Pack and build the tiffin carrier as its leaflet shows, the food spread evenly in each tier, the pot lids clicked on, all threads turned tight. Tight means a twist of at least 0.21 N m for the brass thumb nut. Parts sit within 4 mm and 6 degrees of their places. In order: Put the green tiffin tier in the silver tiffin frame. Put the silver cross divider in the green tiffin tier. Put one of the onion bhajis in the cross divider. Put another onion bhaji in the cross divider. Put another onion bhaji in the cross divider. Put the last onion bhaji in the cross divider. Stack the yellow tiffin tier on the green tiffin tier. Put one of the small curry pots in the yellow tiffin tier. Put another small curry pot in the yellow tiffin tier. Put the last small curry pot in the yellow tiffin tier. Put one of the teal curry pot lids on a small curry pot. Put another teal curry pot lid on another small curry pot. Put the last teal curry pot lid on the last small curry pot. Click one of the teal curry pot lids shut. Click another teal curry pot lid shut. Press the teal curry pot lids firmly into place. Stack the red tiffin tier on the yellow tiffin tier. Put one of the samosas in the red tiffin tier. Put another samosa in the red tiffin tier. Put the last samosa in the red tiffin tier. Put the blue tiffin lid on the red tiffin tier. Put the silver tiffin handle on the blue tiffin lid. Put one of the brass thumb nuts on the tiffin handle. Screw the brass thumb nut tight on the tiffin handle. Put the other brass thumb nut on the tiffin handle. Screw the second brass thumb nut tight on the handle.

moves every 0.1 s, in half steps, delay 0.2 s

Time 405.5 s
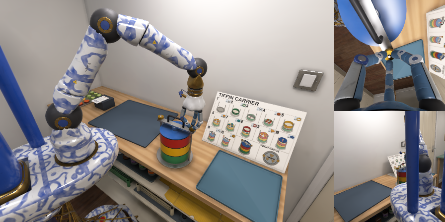C530 R527610402500600500599500483014t500485646i513506646m486508647e453512394

R500508500501618502500i503505502
R500506500501620502500
R500506500501618502500
R500506500500618500500
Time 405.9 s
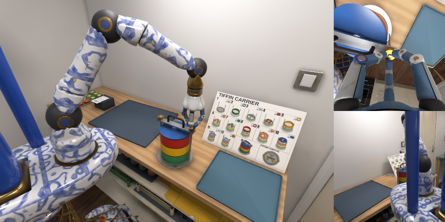C530 R527610402500600500562500422014t500485646i514506646m486507647e452513398

R500506500500618500500i501506503m505497498
R500506500501620502500i500506503m506498498
R502508499501620502500
R502508499501618502500i500507502
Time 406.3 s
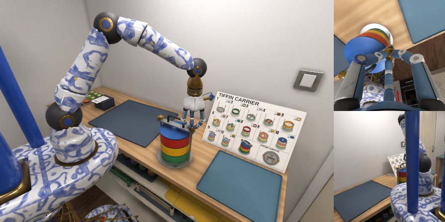C530 R527610402501600500484500401014t500485646i515506646m486506647e451514403

R500506500501618502500m506499497
R500506500500610500500i500508502m506500497
R500506500500572500500
R498506501500530500500m498502501
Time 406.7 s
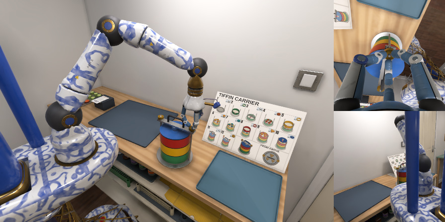C530 R527610402500600500416500446014t500485646i514506647m486506647e451517410

Ri501508502m496502502
hold
R500498500500500500500i503508502
R499494502
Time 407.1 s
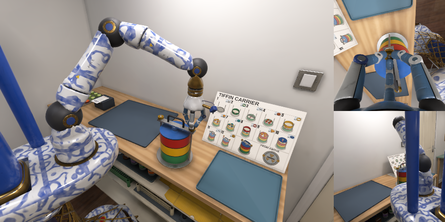C530 R527610402500600499403500475011t500485646i511507646m489507646e451518412

R499492502502494499500
R499494502502456501500i500496499
R500498500501414502500i499494499
R501498498500390500500
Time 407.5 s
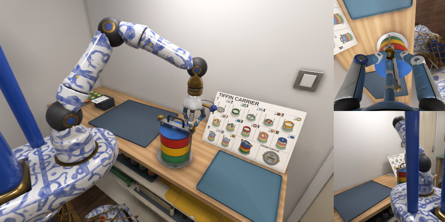C530 R527609402500600500405500470016t500485646i514514648m488507646e450517411

R500500500499386498500i499497499
R500500500500386500500
R500500500500384500500
R500498500500384500500
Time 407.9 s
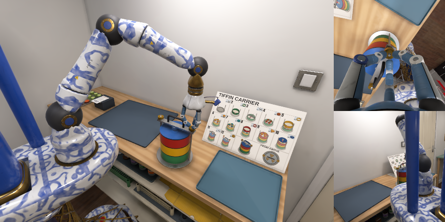C530 R527609402500600500453500412013t500485646i513508647m488507646e451515405

R498498501500384500500
R498500501500384500500
R500500500500384500500
R500500500500386500500
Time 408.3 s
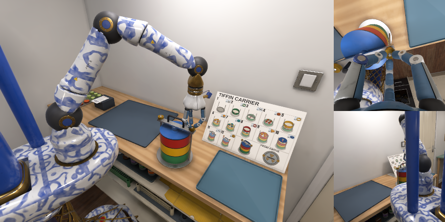C530 R527609402500600499535500406013t500485646i513508647m488507646e452513399

R500500500500386500500
R500500500500384500500
R500500500500384500500
R500500500500386500500
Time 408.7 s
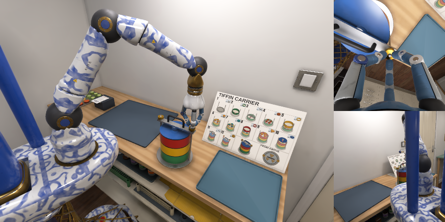C530 R527609402500600499593500463013t500485646i513508647m488507646e452512394

R500500500498386501500
R500500500498384501500
R500500500500384500500
R500500500501386502500
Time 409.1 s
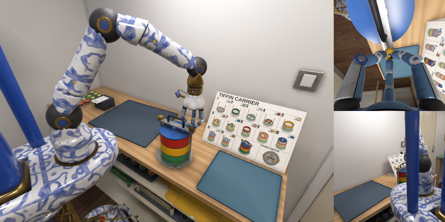C530 R527609402501600499594500534013t500485646i513508647m488507646e453512391

R500500500500386500500
R500500500500384500500
R500500500500386500500
R500500500500384500500
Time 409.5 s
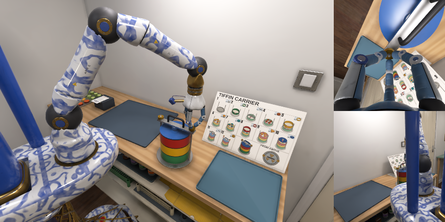C530 R527609402501600500528500596013t500485646i513508647m488507646e454511385

R500500500500386500500
R498500501500384500500
R500500500500386500500
R500500500500386500500
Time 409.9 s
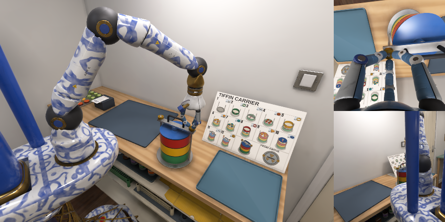C530 R527609402500600501447500585013t500485646i513508647m488507646e455512381

R500502500500392500500
R499508498500430500500
R498512501500474500500
hold
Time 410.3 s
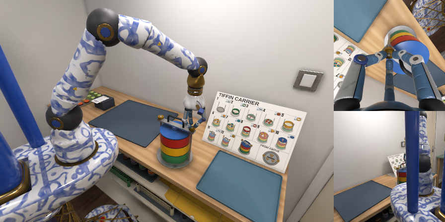C530 R527609402500600501403500523013t500485646i513508647m488507646e457513377

hold
Rm499501501
R500506500t500501500i501500501
R500506500500508500500
R500506500500548500500m499502501
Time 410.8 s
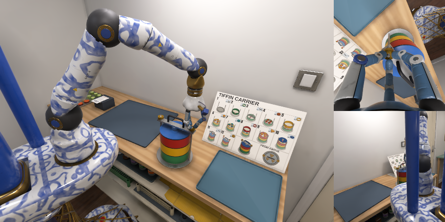C530 R527610402500600500402500518013t500485646i512507646m488506646e457513377

R500506500500590500500t500501500i501501502m499502502
R500506500500612500500
R502506499500616500500m498501502
R502508499500618500500i502503502
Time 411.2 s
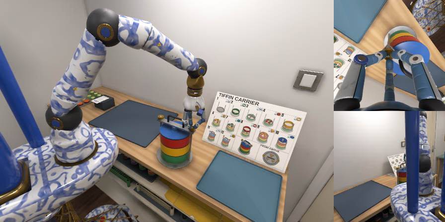C530 R527610402500600500417500556013t500484647i512506646m488508646e456512380

R500508500500620500500
R500506500500620500500
R500506500501618502500i503503502m497499501
R500508500501618502500
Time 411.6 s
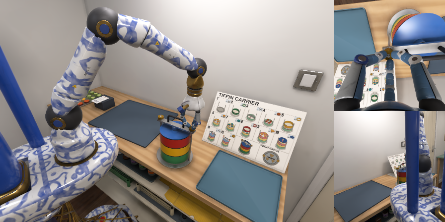C530 R527610402501600500486500599012t500485647i512506646m488509647e455512384

R500506500501618502500i503504501m497498501
R499506498499618502500
R499506498499618502500m497497501
R499508498500618500500i500499500
